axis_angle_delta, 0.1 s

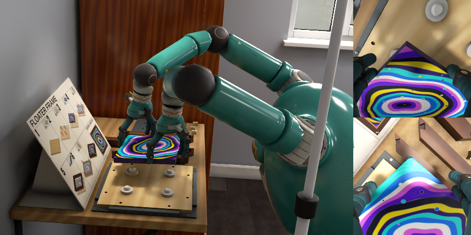R 578 1 108, 16 -13 -98, -55 -83 2, 106, tips 0 -61 147, 12 59 147, -12 66 146. L 443 102 107, 8 -7 -99, 68 73 1, 100, tips 0 59 145, 12 -58 146, -12 -59 146. Base. Camera 135 1343 736, 21 -91 -36, -97 -24 5

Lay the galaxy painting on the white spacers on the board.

right position: -1.6 5.0 -0.6; rotation: 0.01 -0.04 1.00 1.0; gripper: 10.5; thumb: 0.0 -0.1 0.0; index: 0.0 0.1 0.0; middle: 0.0 -0.3 0.0
left position: -1.2 4.3 -0.4; rotation: 0.06 -0.70 0.71 0.7; gripper: 10.0; thumb: 0.0 0.0 0.0; index: 0.0 0.0 0.0; middle: 0.0 0.2 0.0
base: 0.0 0.0 0.0
